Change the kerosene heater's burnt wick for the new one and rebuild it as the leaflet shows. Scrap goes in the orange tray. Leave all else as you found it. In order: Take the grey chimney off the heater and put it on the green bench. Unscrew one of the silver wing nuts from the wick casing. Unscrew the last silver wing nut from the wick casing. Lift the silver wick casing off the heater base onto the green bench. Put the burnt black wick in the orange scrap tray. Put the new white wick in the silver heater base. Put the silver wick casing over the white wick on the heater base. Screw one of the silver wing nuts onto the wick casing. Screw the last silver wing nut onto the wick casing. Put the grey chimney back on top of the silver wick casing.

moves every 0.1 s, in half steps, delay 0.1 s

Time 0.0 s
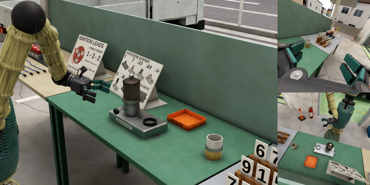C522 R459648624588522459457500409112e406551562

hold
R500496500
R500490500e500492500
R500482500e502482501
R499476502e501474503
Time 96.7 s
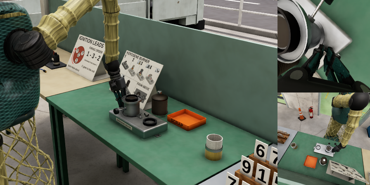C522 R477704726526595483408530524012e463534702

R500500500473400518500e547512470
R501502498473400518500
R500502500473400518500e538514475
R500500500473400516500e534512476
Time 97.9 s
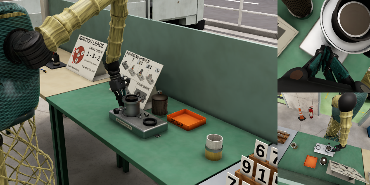C522 R477704725526595483444500417002e476537693

hold
hold
R499498502
R499494502
hold
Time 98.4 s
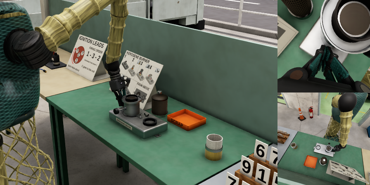C522 R477704725526595483444500417002e476537693

hold
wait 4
R498498499
hold
hold
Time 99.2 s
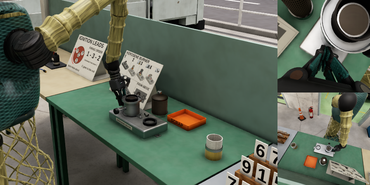C522 R477703725526595483444500417002e475536693

hold
R496488499
R491478495e500484487
R476484485500504500500e496486494
R462502476500508500500e489494509
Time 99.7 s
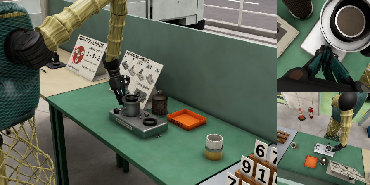C522 R475700725526595483444501417002e475534691

R465518479500508500500
R474528485
R488528492499504502500
R497520497500502500514
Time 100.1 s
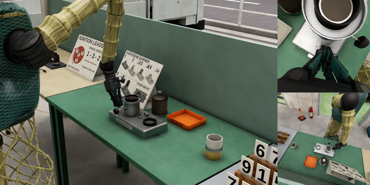C522 R469704721525595482440501420002e472535695

R500508500
R497502501
hold
hold
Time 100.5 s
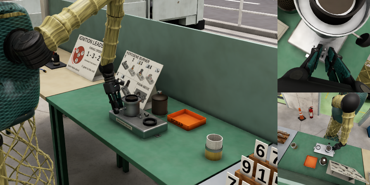C522 R468706720525595482440501420020e472537697

hold
R497486503
R494470504
R491454507e497466478
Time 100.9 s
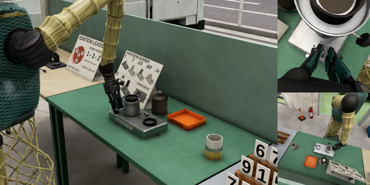C522 R468706721525595482440500420020e472537696

R489448507e498464474
R490458505
R492472504
R497486503
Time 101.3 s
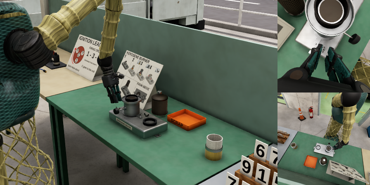C522 R466696722525595482440501420020e471529692

hold
hold
hold
Re489496509
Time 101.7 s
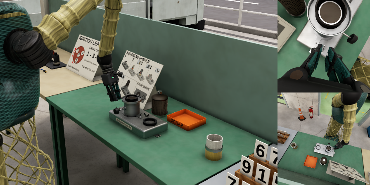C522 R466694722525595482440501420020e471528691

Re464486524
Re446482534
Re441482535
Re440484534
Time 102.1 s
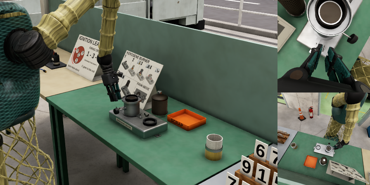C522 R466694722525595482440500420020e464525695

Re440486534
Re442490533
Re453492526
hold
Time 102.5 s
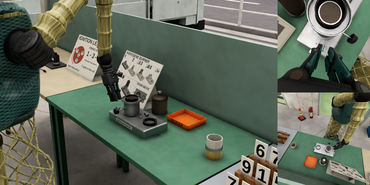C522 R466694722525595482440500420020e451523702

hold
hold
R503486499499486504500
R503470497499468508500
